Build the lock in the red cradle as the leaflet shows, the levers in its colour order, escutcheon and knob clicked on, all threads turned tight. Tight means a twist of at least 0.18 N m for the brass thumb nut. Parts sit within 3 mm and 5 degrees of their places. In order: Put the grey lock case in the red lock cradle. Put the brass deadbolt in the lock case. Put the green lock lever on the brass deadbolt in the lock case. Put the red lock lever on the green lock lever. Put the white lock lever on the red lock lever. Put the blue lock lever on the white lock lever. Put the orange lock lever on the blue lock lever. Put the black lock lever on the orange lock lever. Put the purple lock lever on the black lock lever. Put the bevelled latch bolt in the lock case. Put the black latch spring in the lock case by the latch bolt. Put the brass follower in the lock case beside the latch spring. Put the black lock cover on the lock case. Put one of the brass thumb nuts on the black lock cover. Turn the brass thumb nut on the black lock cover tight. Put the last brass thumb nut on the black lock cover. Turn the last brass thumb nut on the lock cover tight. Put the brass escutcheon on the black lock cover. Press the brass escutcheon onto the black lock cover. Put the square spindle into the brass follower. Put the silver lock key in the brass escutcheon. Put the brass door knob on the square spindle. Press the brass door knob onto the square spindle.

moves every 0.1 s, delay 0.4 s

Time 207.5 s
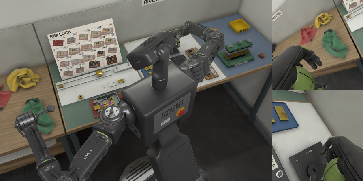C550 R554822624500600499422500563029t516517607i516578608m506544574r490540566l479539559e597748545 L378766422500600500561500420036t515479625i524428626m506428626r490460566l478461560e433731340

hold
hold
hold
R499498500
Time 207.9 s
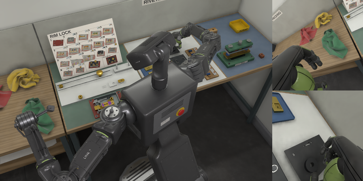C550 R555826625500600500423500564029t516517607i516578608m506544574r490540566l479539559e595750545 L378766422500600500561500420036t515479625i524428626m506428626r490460566l478461560e433731340

R498498500
hold
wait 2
R501505500
R502511500500500499500
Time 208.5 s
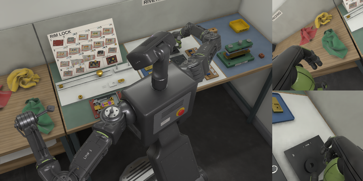C550 R555825625500600500423500564029t516517607i516578608m506544574r490540566l479539559e595750545 L378766422500600500561500420036t515479625i524428626m506428626r490460566l478461560e433731340

R501514500
R501514500499501499500
R501512499
R500509499500500500500
